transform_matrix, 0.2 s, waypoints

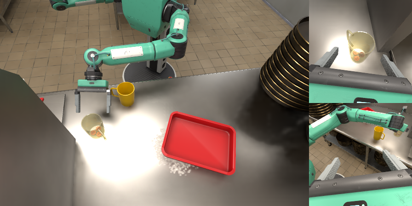R 481 -45 321, 14 84 -52, 99 -9 12, 110. L 874 293 108, 67 47 -57, 57 -82 0, 110. Camera 1052 672 710, -49 -27 -83, -55 83 5
right matrix: -0.052 0.988 0.143 0.481 0.528 -0.094 0.844 -0.045 0.848 0.119 -0.517 0.321; gripper: 0.110
left matrix: 0.469 0.570 0.674 0.874 0.328 -0.822 0.466 0.293 0.820 0.003 -0.573 0.108; gripper: 0.110

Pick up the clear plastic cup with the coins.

right matrix: -0.052 0.989 0.142 0.482 0.529 -0.093 0.844 -0.045 0.847 0.119 -0.518 0.321
left matrix: 0.463 0.570 0.679 0.903 0.326 -0.822 0.468 0.314 0.824 0.004 -0.566 0.083
